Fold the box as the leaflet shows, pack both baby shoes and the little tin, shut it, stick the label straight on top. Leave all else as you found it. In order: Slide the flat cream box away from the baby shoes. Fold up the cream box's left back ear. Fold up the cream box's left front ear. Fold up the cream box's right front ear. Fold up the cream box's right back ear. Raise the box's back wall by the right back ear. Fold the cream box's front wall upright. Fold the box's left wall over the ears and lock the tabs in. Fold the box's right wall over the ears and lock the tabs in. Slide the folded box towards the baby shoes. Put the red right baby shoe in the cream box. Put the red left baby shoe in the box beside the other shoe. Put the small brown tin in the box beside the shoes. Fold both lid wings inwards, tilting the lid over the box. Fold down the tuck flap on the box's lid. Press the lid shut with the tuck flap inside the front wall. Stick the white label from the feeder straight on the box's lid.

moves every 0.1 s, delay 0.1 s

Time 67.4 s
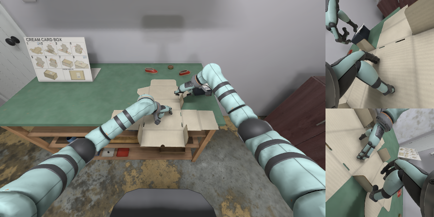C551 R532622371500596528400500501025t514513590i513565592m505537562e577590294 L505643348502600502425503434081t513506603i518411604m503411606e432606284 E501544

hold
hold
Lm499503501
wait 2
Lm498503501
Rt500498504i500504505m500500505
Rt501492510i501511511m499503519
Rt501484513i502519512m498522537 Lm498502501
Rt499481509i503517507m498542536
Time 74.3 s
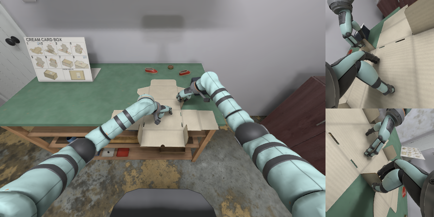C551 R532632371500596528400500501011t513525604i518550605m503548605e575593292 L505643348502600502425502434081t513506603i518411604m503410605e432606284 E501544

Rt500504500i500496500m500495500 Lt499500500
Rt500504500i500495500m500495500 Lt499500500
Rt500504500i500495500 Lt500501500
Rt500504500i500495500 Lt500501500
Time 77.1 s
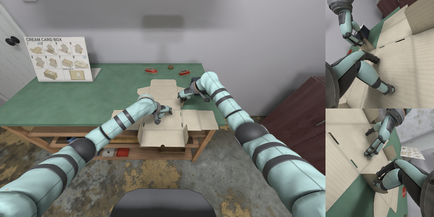C551 R532632371500596528400500501000t513531604i519542605m502542605e575593292 L505643347501600502425502434081t513506603i518411604m504410605e432606284 E501544

R500497496
R500495492499499500500
R500495489
R499496488499500500500
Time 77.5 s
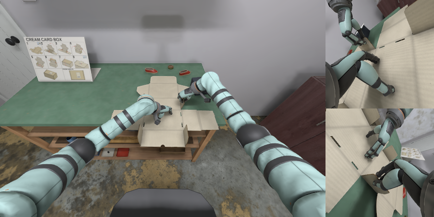C551 R532631369500596527400500501000t513531604i519542605m502542605e577594291 L505643347502600502425503434081t514506602i518411604m504410605e432606284 E501544

R499496487i497492496m502492495
R499497486 Lt499500500
R499499486499500500500 Lm497500501
R499499486
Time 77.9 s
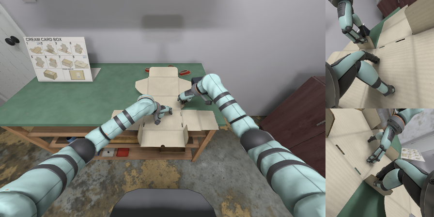C551 R532630364500596527400500501000t511531604i517542604m504542605e580597288 L505643347502600502425503434081t514507602i518411604m504410605e432606283 E501544

R499501485
R500502486t505518493m500492497
R500503487
R500505487
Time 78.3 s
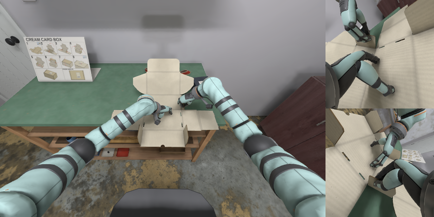C551 R532631358500596527400500501000t510531604i516542604m504542605e583600284 L505643347502600502425503434081t513506602i518411604m503410605e432606284 E501544

R500507488
R500508489
R500509489t507518492i500494497m500491495
R500510490
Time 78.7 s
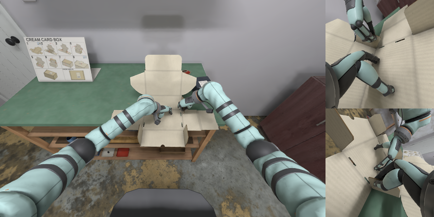C551 R532634354500596527400500501000t510531604i516541604m504542605e586603281 L505643347502600502425503434081t513506602i518411604m503410605e432606284 E501544

R500510492
R501510494
R501508496
hold
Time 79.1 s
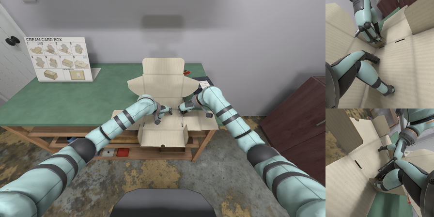C551 R532637351500596527400500500000t510531604i516541604m501542605e587606278 L505643348502600502425502434081t513506602i518411604m503410605e432606284 E501544

hold
Lm498501502
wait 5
Lt500500501
hold
Rt508519493i501495498
hold
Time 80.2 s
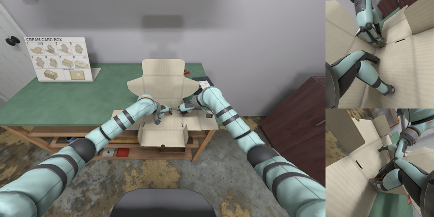C551 R531638351500596527400500500000t510531603i516541604m501542605e587606278 L505643348502600502425503434081t513506603i518411604m503410606e432606284 E501544

Lm498501501
hold
Lt501500499
hold
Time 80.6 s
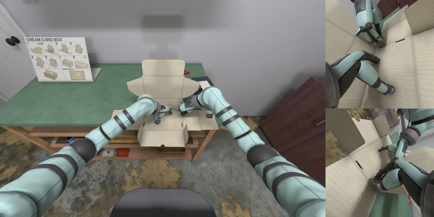C551 R531638351500596527400500500000t511531604i518541604m501542605e587606278 L505643348502600502425502434081t513506603i518411604m503410606e432606284 E501544

hold
Lt501500500
hold
Lm498501500
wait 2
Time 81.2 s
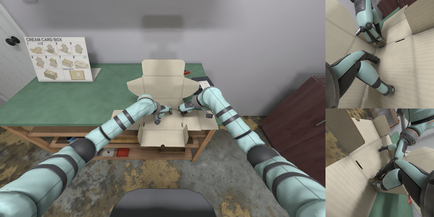C551 R531638351500596527400500500000t511531604i518541604m501542605e587606278 L505643348502600502425502434081t513506602i518411604m503410605e432606284 E501544

hold
hold
Lm499502502
hold
Rt508519492m503490495
hold
Lm498502502
hold
hold
Lm498502502
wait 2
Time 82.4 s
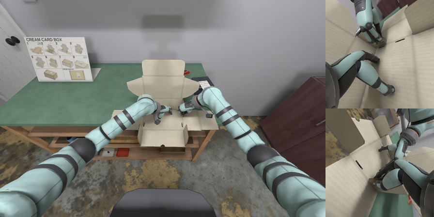C551 R531638351500596527400500500000t511531604i518541604m501542605e587606278 L505643348502600502425503434081t514506602i518411604m504410605e432606284 E501544

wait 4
Rt509519491i499494497m503489494
hold
R501501500
hold
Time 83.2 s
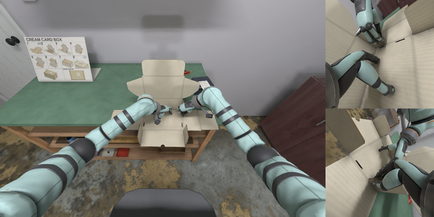C551 R532638351500596527400500500000t512531604i518542604m503542605e587606278 L505643348502600502425503434081t514506602i518411604m504410605e432606284 E501544

Lm497502501
hold
L498501500
L497493499
L497481491500500500500t499503501
L498471479503501496500t499504501m501500500
